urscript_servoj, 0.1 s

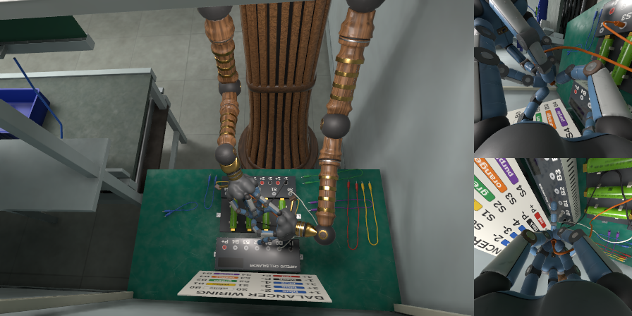R joints -12 -3 9 116 19 -71 -118, 675 -129 275, 63 34 -70, -51 86 -5, 5, tips 0 -11 180, 12 -2 180, -2 14 181, -13 1 180. L joints -11 35 8 42 71 -95 -48, 690 -124 255, -25 -94 -22, -78 33 -52, 26, tips 0 21 163, 132 1 169, 1 -24 164, -143 0 160. Torso joints 622. Base. Camera 934 -63 1466, -39 -11 -92, -4 99 -10
servoj([-0.2047, -0.0548, 0.1578, 2.0267, 0.3391, -1.2396, -2.0669]) # right
rq_move(248) # right
set_thumb([0.000, -0.011, 0.180]) # right
set_index([0.012, -0.002, 0.180]) # right
set_middle([-0.002, 0.014, 0.181]) # right
set_ring([-0.013, 0.001, 0.180]) # right
servoj([-0.1995, 0.6110, 0.1313, 0.7309, 1.2386, -1.6565, -0.8327]) # left
rq_move(222) # left
set_thumb([0.000, 0.021, 0.163]) # left
set_index([0.132, 0.001, 0.169]) # left
set_middle([0.001, -0.024, 0.164]) # left
set_ring([-0.143, 0.000, 0.160]) # left
set_torso([0.622])
set_base([0.000, 0.000, 0.0000])

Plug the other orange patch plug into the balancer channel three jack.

servoj([-0.2037, -0.0540, 0.1591, 2.0193, 0.3448, -1.2361, -2.0727]) # right
rq_move(254) # right
set_thumb([-0.001, 0.008, 0.168]) # right
set_index([-0.013, 0.006, 0.164]) # right
set_middle([0.001, -0.016, 0.161]) # right
set_ring([0.015, -0.003, 0.162]) # right
servoj([-0.1772, 0.6131, 0.1322, 0.7430, 1.2368, -1.6865, -0.8253]) # left
rq_move(225) # left
set_index([0.148, 0.000, 0.155]) # left
set_middle([0.000, -0.022, 0.164]) # left
set_ring([-0.145, 0.000, 0.158]) # left
set_base([0.000, 0.000, 0.0003])
